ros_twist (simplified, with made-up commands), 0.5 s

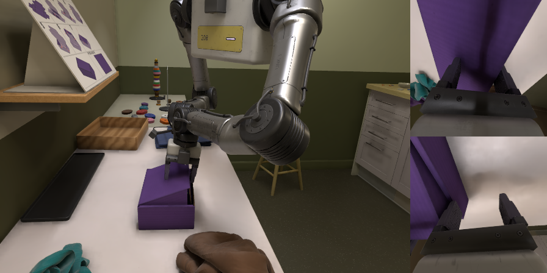R 170 -76 82, 4 5 -100, -56 -83 -6, 76. L 264 55 109, 12 -7 -99, -83 54 -14, 66. Base. Camera 703 710 507, -60 -73 -33, -78 62 4

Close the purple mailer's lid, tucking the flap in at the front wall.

right_twist: {linear: {x: 0.000, y: 0.000, z: 0.000}, angular: {x: 0.00, y: 0.00, z: 0.00}}
right_gripper: {position: 0.076}
left_twist: {linear: {x: -0.008, y: 0.005, z: -0.011}, angular: {x: 0.10, y: 0.16, z: -0.01}}
left_gripper: {position: 0.066}
cmd_vel: {linear: {x: 0.000, y: 0.000}, angular: {z: 0.000}}
